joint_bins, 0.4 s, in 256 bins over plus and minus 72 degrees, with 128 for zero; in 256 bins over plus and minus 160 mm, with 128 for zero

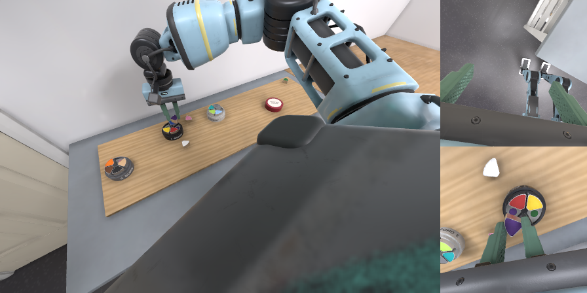R joints 138 35 -115 89 -75 76 78, 570 -216 894, 0 0 -100, 49 87 0, 23. L joints 6 114 39 132 115 -85 53, 360 318 998, -1 0 -100, 0 -100 0, 110. Torso joints 360. Base. Head -46 54. Camera 181 -52 1251, 41 -42 -81, -72 -70 0

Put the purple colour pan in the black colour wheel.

126 128 128 128 127 126 129 46 128 128 128 128 128 128 128 255 128 128 128 128 128 128
